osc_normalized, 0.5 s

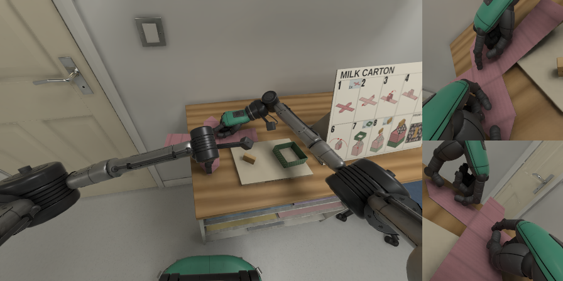R 568 -69 -9, 0 29 -96, -1 96 29, 0, tips 32 78 94, 29 111 121, 5 40 64, -10 38 59, -22 37 55. L 433 -2 0, -10 -1 -99, -99 -9 10, 15, tips 17 -26 106, 17 -69 108, 6 -44 74, -10 -40 66, -21 -39 60. Base. Head -2 41. Camera 139 -3 450, 67 -2 -74, -3 -100 0

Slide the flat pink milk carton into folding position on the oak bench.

[0.034, 0.053, -0.001, -0.009, -0.006, 0.063, 1.00, 0.000, 0.000, 0.000, 0.002, -0.007, 0.002, 0.000, 0.000, 0.000, 0.000, 0.000, 0.000, 0.000, 0.000, 0.000, 0.015, 0.019, 0.001, -0.001, -0.005, 0.062, 0.67, 0.000, 0.000, 0.000, 0.006, 0.014, -0.002, 0.000, 0.000, 0.000, 0.000, 0.000, 0.000, 0.000, 0.000, 0.000, 0.000, 0.000, 0.000, 0.000, 0.000]
